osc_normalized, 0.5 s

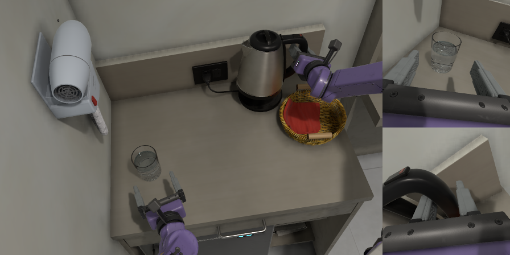R 536 -671 177, 71 -65 -27, -70 -59 -41, 37. L 641 -83 102, 85 -49 -21, -50 -87 0, 94. Camera 204 147 1023, 42 -39 -82, -78 -61 -11

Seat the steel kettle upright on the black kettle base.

[0.000, 0.000, 0.000, 0.000, 0.000, 0.000, 0.49, 0.002, 0.006, -0.001, 0.000, 0.000, 0.000, -1.00]
